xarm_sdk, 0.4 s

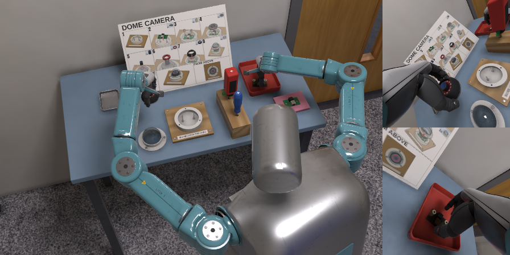R 633 -347 42, 0 0 -100, 84 -54 0, 33, tips 15 14 124, 15 79 125, 6 44 74. L 678 117 193, 0 0 -100, -78 62 0, 55, tips 16 -11 124, 24 -82 126, 6 -81 125. Base. Camera -343 524 1487, 51 -28 -81, -53 -85 -4
right.set_servo_cartesian([633.3, -346.8, 42.3, -179.9, 0.1, 57.0])
right.set_gripper_position(292)
right.move_thumb(15.0, 13.7, 124.5)
right.move_index(15.0, 79.5, 125.3)
right.move_middle(6.3, 43.8, 74.4)
left.set_servo_cartesian([677.9, 117.2, 192.7, -179.9, 0.3, -128.5])
left.set_gripper_position(491)
left.move_thumb(15.5, -11.4, 124.2)
left.move_index(24.1, -82.3, 125.6)
left.move_middle(6.0, -81.3, 125.5)
base.move(0.0, 0.0, 0.0)

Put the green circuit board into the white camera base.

right.set_servo_cartesian([612.2, -352.7, 73.8, -179.9, 0.2, 59.5])
right.set_gripper_position(289)
right.move_thumb(14.8, 13.8, 124.5)
right.move_index(15.0, 79.7, 125.5)
right.move_middle(6.3, 43.8, 74.5)
left.set_servo_cartesian([677.9, 117.2, 192.9, -179.9, 0.3, -128.5])
left.set_gripper_position(359)
left.move_thumb(16.3, -26.3, 122.4)
left.move_index(23.4, -76.0, 125.1)
left.move_middle(6.0, -72.3, 123.3)
base.move(-0.1, -0.1, 0.0)
